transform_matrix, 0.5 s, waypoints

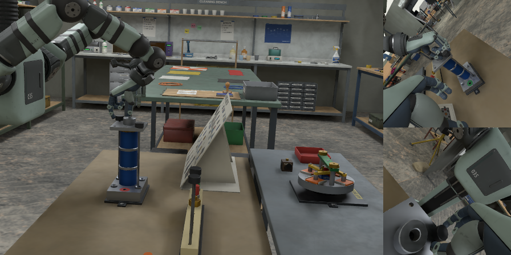R 399 -10 238, 0 0 -100, -100 -2 0, 18, tips 12 18 104, 13 61 105, 5 37 62, -8 34 55. L 413 174 251, 0 0 -100, -26 97 0, 52, tips 12 -7 105, 20 -71 105, 5 -71 105, -9 -34 55. Base. Camera 677 -1355 502, -4 98 -21, 100 5 4
right matrix: 0.023 -1.000 0.002 0.399 -1.000 -0.023 0.003 -0.010 -0.003 -0.002 -1.000 0.238; gripper: 0.018; thumb: 0.012 0.018 0.104; index: 0.013 0.061 0.105; middle: 0.005 0.037 0.062; ring: -0.008 0.034 0.055
left matrix: -0.966 -0.259 -0.001 0.413 -0.259 0.966 0.003 0.174 0.000 0.004 -1.000 0.251; gripper: 0.052; thumb: 0.012 -0.007 0.105; index: 0.020 -0.071 0.105; middle: 0.005 -0.071 0.105; ring: -0.009 -0.034 0.055
base: 0.000 0.000 0.000

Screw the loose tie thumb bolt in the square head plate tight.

right matrix: 0.391 -0.921 -0.001 0.398 -0.921 -0.391 0.002 -0.011 -0.002 0.000 -1.000 0.237; thumb: 0.012 0.017 0.105; index: 0.013 0.060 0.105
left matrix: -0.966 -0.259 -0.001 0.412 -0.259 0.966 0.004 0.173 0.000 0.004 -1.000 0.251; thumb: 0.013 -0.007 0.105; index: 0.020 -0.072 0.105; middle: 0.005 -0.072 0.105
